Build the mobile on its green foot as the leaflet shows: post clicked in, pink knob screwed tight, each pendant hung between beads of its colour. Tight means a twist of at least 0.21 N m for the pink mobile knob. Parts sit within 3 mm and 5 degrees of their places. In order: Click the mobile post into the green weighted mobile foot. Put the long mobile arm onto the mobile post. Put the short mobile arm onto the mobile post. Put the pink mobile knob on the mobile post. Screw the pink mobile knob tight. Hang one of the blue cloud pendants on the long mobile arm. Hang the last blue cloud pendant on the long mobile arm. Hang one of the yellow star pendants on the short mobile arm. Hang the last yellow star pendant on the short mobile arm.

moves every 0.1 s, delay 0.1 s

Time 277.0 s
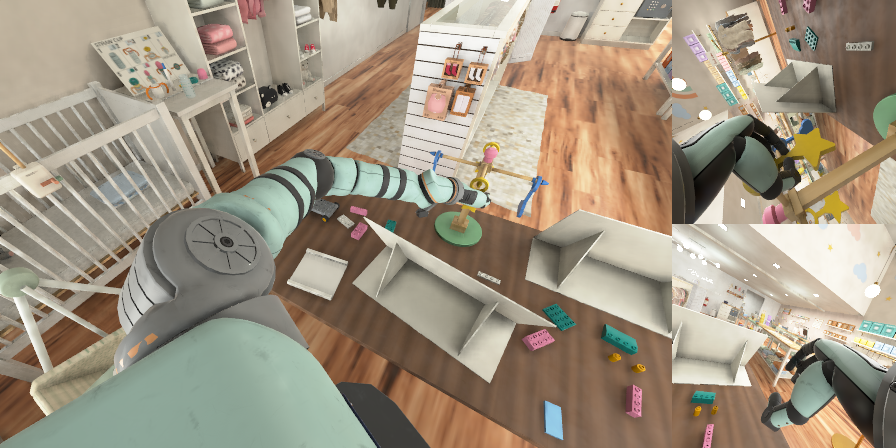C548 R643616246529577557584451523022t514515591i513564591m505536562e587596145 L591624388551543574417501556000t516472590i516455592m506464557e485576349 E552546

L502502505
L500504501
L499503500
L499503499
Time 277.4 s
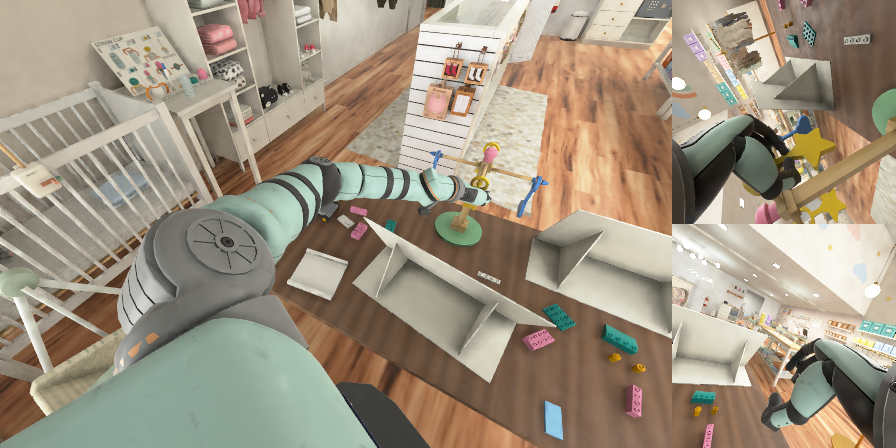C548 R643616246529577557584451523022t514515591i513564591m505536562e587596145 L592626391551543574417501556000t516472590i516455592m506464557e488579347 E552546

hold
hold
hold
Lt500498500
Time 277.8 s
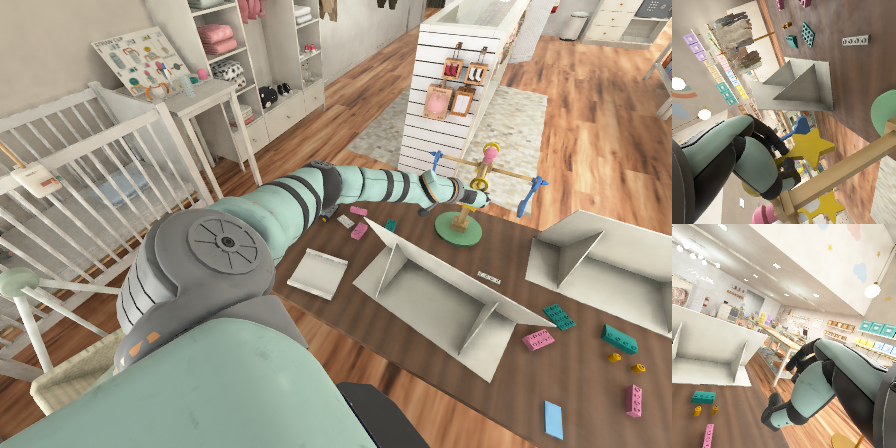C548 R643616246529577557584451523022t514515591i513564591m505536562e587596145 L592627391551543574417501556000t516472590i516455592m506464557e488580347 E552546

Lt500499500i500501500
Lt500501500i500499500
Li500498500
Lt501502500i500498500
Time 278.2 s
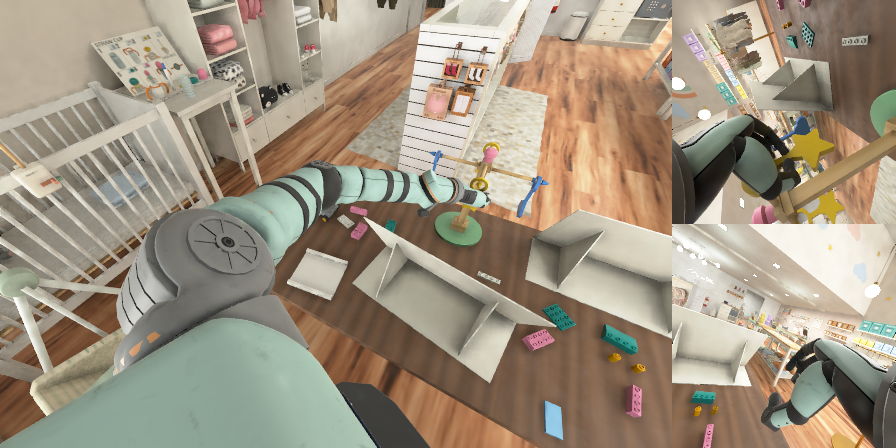C548 R643616246529577557584451523022t514515591i513564591m505536562e587596145 L592627391551543574417501556002t515473590i516454592m506463557e488580347 E552546

Lt501503500i500497500
Lt500506501i499493500m500500501
Lt498510501i498487500m500500503
Lt498511500i498486499m500500504
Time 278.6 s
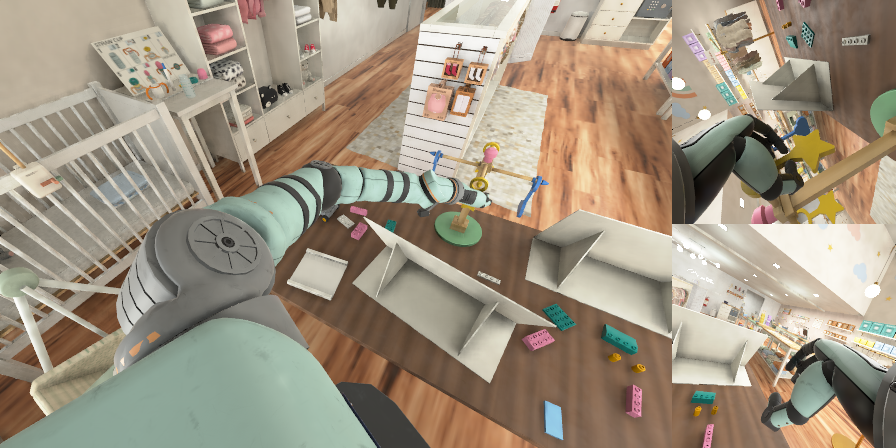C548 R643616246529577557584451523022t514515591i513564591m505536562e587596145 L592627390551543574417501556012t515480591i515446592m506464558e488580347 E552546

Lt498506500m500500504
hold
hold
hold
L498498499
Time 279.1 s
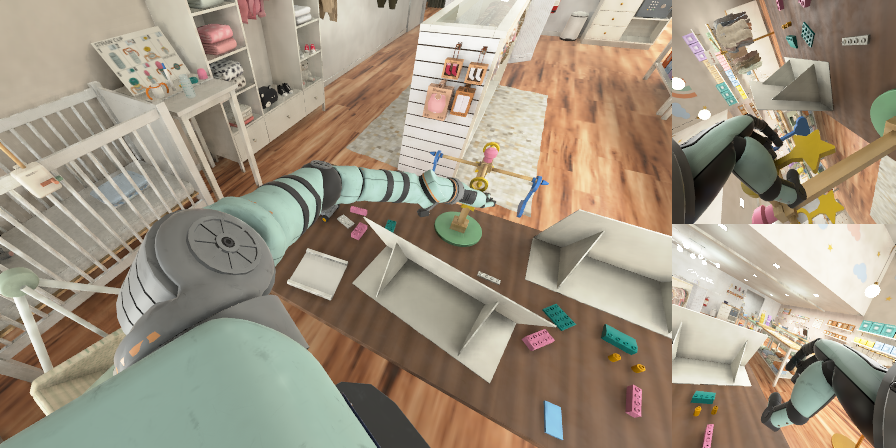C548 R643616246529577557584451523022t514515591i513564591m505536562e587596145 L592627391551543574417501556023t513485591i514437591m506464562e488580347 E552546

hold
L498497498m500500501
L497496496
L495491491
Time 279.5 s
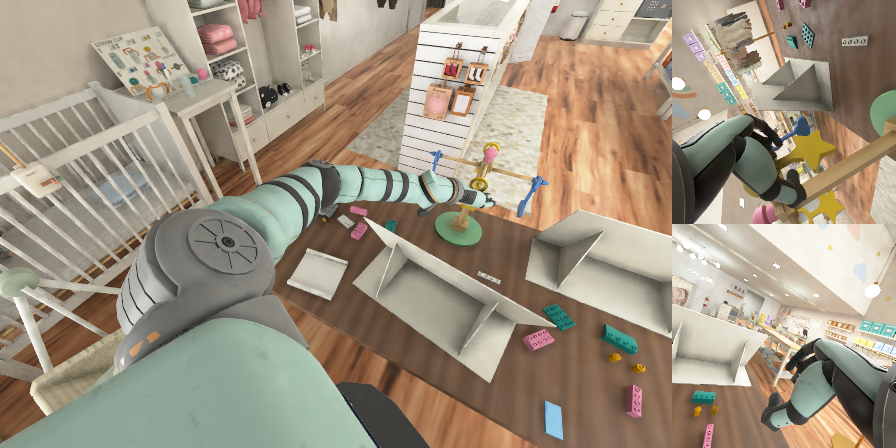C548 R643616246529577557584451523022t514515591i513564591m505536562e587596145 L592626390551543575417501556023t513485591i514436591m506464562e487579347 E552546

L492487485
L490482479500500499500
L489476473498499499500e487469512
L491469467496498498500e490463511
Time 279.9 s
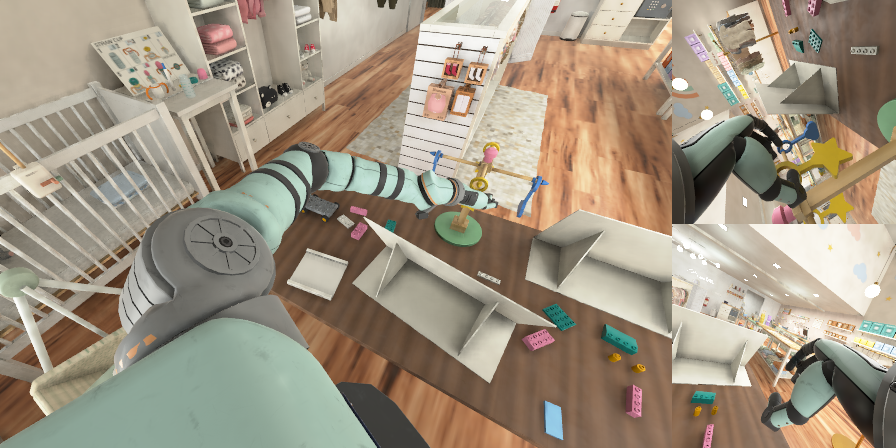C548 R643616246529577557584451523022t514515591i513564591m505536562e587596145 L588619381551543575417503555023t513485591i514436591m506464563e481569352 E552546

L493464461494497497500
L495460457492496497500
L497457455491496496500
L498458456491496496500
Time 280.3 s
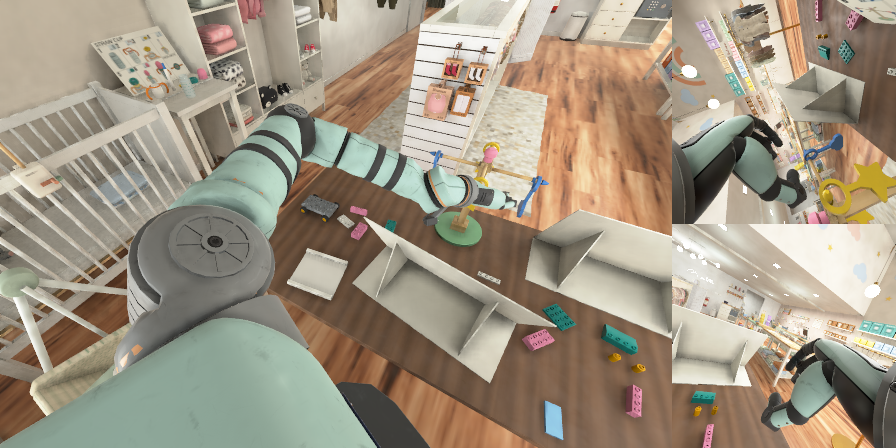C548 R643616246529577557584451523022t514515591i513564591m505536562e587596145 L586603363549548572414513550023t513486591i514436591m506464563e477555355 E552546

L498461460492496496500
L499470470494497497500
L499479480496498498500e506489499
L499489490498499499500
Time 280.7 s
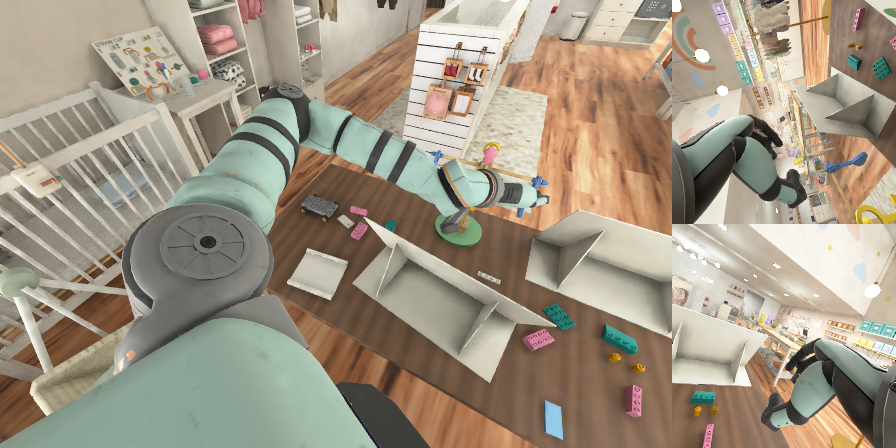C548 R643616247529577557584451523022t514515591i513564591m505536562e587596145 L585590349548553570413521544023t513486591i514436591m506464563e478549355 E552546

L499495497
hold
hold
hold
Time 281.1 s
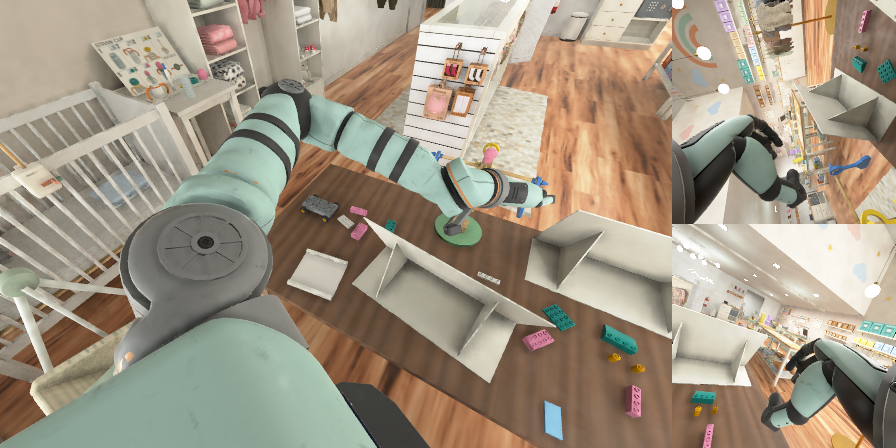C548 R643617246529577557584451523022t514515591i513564591m505536562e587596145 L585590348548553570413522543023t513486591i514436591m506464563e478548355 E552546

hold
hold
hold
hold
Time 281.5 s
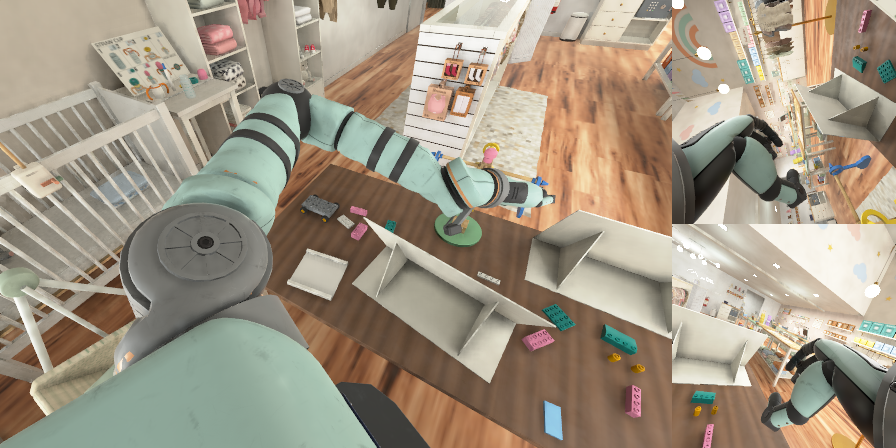C548 R643617246529577557584451523022t514515591i513564591m505536562e587596145 L585589348548553570413522543023t513486591i514436591m506464563e478548355 E552546

hold
hold
hold
hold
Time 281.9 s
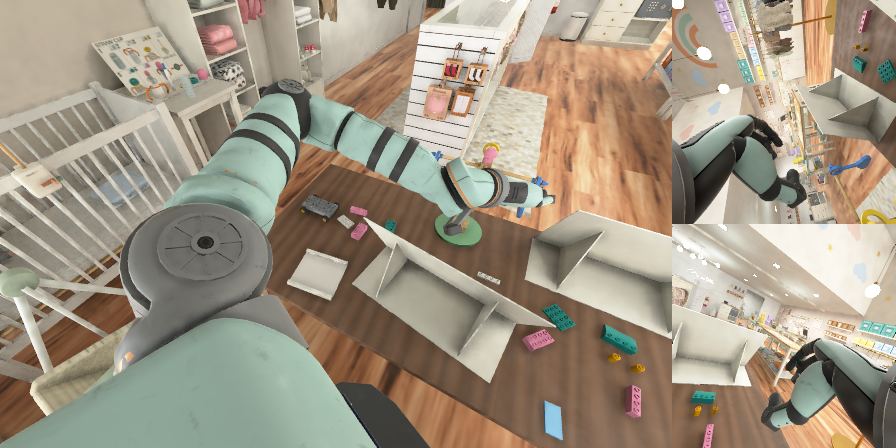C548 R643617246529577557584451523022t514515591i513564591m505536562e587596145 L585589348548553570413522543023t513486591i514436591m506464563e478548355 E552546

done
